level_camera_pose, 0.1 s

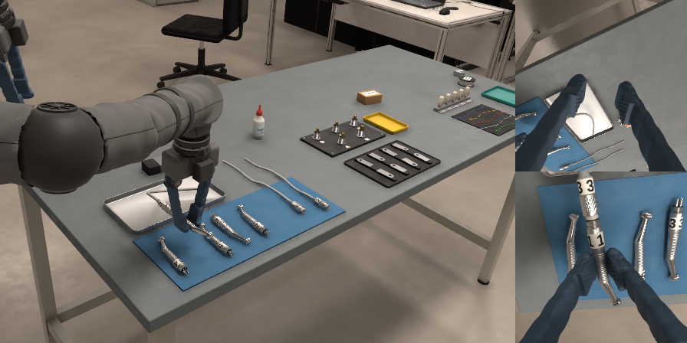R -91 611 849, -4 100 3, 71 1 71, 12. L -415 422 945, 7 98 20, -14 -19 97, 34. Camera 678, 3 50 86, 100 -7 0
R477653462496600503571501571012 L396605486507598520486481597034

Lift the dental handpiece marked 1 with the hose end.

R473641466495600496569506572000 L400606487515592535496465594034
